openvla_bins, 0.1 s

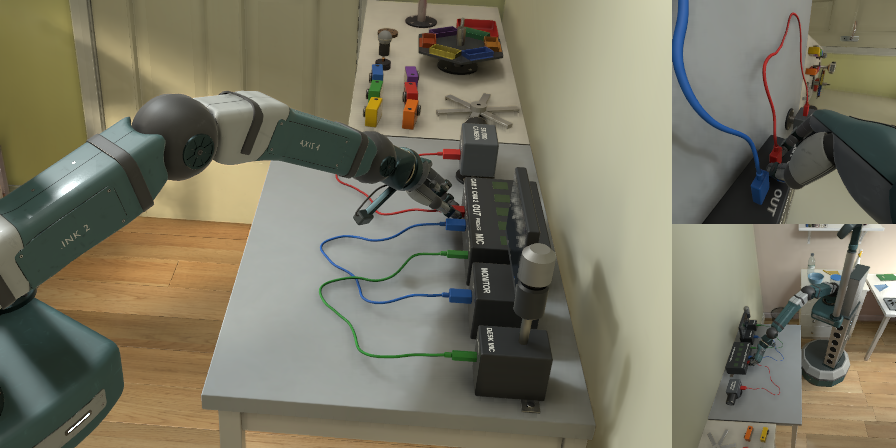R 194 -27 1455, 75 56 34, -1 -51 86, 7, tips 18 32 124, 17 61 125, 7 46 62. Base. Camera 796, 3 -85 -53

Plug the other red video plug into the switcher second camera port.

135 131 129 128 129 128 0 128 128 128 128 128 128 128 128 128 128 128 128
